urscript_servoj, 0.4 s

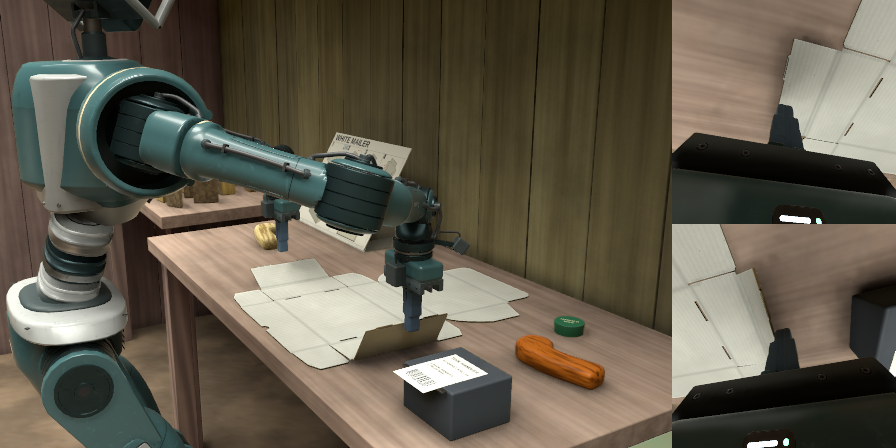R joints 71 54 -90 97 77 -76 45, 459 -277 74, 0 1 -100, -2 -100 -1, 0. L joints 73 52 -93 95 78 -75 44, 466 272 75, 0 0 -100, -2 -100 0, 0. Torso joints 427. Base. Camera -193 -1217 543, 46 85 -25, 88 -48 -1
servoj([1.2374, 0.9381, -1.5650, 1.6843, 1.3481, -1.3292, 0.7871]) # right
rq_move(255) # right
servoj([1.2793, 0.9157, -1.6155, 1.6650, 1.3628, -1.3096, 0.7630]) # left
rq_move(255) # left
set_torso([0.427])
set_base([0.000, 0.000, 0.0000])

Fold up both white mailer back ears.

servoj([1.2011, 0.9605, -1.5734, 1.6357, 1.3405, -1.2784, 0.7242]) # right
servoj([1.2576, 0.9374, -1.6461, 1.6161, 1.3625, -1.2491, 0.7011]) # left
set_torso([0.428])
set_base([0.000, 0.000, 0.0001])
